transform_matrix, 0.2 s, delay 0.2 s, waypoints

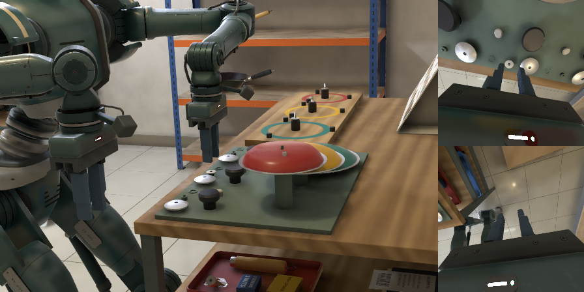R 351 -399 114, 1 -1 -100, -1 -100 1, 29. L 361 61 59, 0 0 -100, 1 -100 0, 29. Base. Camera 868 -1184 461, -35 90 -28, 94 35 -6
right matrix: 1.000 -0.007 0.006 0.351 -0.007 -1.000 -0.006 -0.399 0.006 0.006 -1.000 0.114; gripper: 0.029
left matrix: 1.000 0.010 -0.001 0.361 0.010 -1.000 0.000 0.061 -0.001 0.000 -1.000 0.059; gripper: 0.029
base: 0.000 0.000 0.000

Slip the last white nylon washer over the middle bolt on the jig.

right matrix: 1.000 0.000 0.000 0.351 0.000 -1.000 0.001 -0.398 0.000 -0.001 -1.000 0.115
left matrix: 1.000 0.022 -0.002 0.359 0.022 -1.000 -0.005 0.065 -0.002 0.005 -1.000 0.039
